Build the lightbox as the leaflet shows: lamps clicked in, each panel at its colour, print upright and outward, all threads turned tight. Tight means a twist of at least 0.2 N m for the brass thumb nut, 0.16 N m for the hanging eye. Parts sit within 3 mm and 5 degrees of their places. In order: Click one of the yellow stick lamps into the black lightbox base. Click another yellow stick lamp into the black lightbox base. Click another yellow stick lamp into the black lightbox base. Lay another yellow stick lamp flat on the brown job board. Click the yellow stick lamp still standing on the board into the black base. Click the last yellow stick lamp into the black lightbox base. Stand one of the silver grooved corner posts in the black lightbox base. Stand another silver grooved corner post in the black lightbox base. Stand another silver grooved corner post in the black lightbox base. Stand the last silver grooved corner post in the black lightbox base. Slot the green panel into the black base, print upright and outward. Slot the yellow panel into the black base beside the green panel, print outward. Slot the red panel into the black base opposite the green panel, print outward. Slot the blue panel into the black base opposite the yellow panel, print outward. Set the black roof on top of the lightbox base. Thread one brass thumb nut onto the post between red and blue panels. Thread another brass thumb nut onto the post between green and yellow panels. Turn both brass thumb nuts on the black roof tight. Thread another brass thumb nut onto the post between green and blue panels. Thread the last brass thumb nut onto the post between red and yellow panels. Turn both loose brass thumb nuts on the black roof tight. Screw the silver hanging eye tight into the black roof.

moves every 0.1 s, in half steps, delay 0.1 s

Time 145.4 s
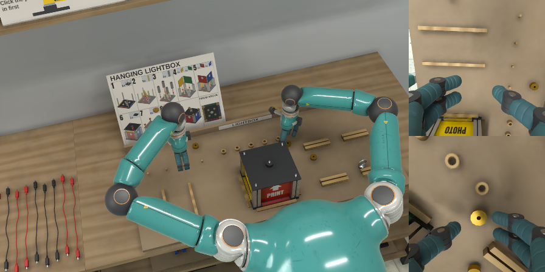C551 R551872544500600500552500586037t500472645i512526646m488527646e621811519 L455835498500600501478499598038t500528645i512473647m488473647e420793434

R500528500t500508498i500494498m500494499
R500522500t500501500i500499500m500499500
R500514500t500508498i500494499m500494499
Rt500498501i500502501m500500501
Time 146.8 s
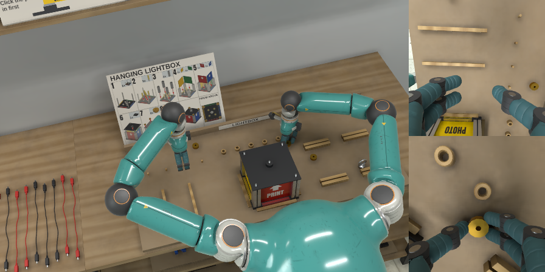C551 R551878544500600500552500586017t500483645i512516646m488517646e621813519 L455835498500600501479499598038t500528645i512473647m488473647e420792434

R500478500m500496499
R500454496500494500500t500504498i500497499
R499430490500488500500m500497499
R499408478500476500500t500504499
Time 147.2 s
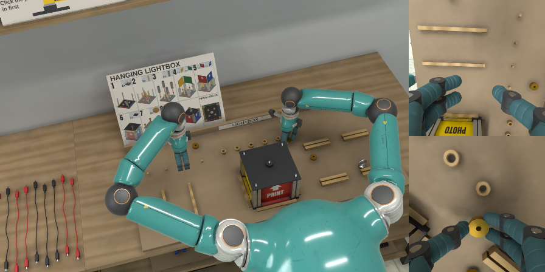C551 R551868543500600500547500588017t500483645i512516646m488517646e621809518 L455835498500600501479499598038t500528645i512473647m488473647e420793434

R501394468500462500500e504446489
R500406453500444500500t500505499i500496499m500496499e507452488
R499426443500432500500t500506498e508468491
R500444437498426499500e507478492
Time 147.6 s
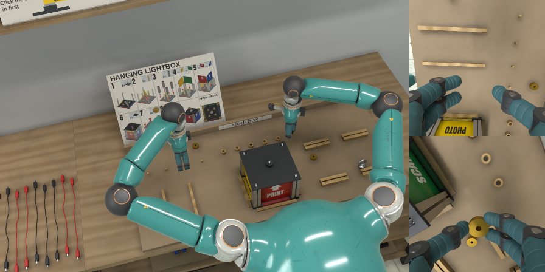C551 R551849533500600500510499599017t500483645i512516646m488517646e623800516 L455835498500600501478499598038t500528645i512473647m488473647e420793434

R500456437498424499500m500495499e507478492
R500472437498424499500
R499476436500422500500
R500488437500424500500m500496499
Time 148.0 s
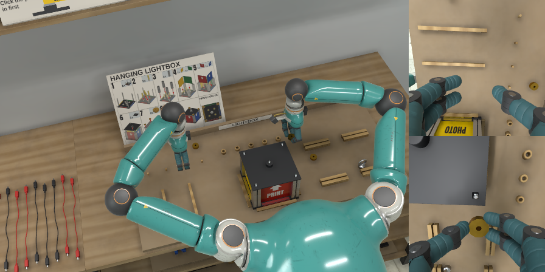C551 R551842519500600501454500589016t500483645i512516646m488517647e624797515 L455835498500600501478499598038t500528645i512473647m488473647e420792434

R500492437499424502500t500504499
R500494437498424499500
R500496437498424499500i500497499m500497499e490498501
R499496436498424499500
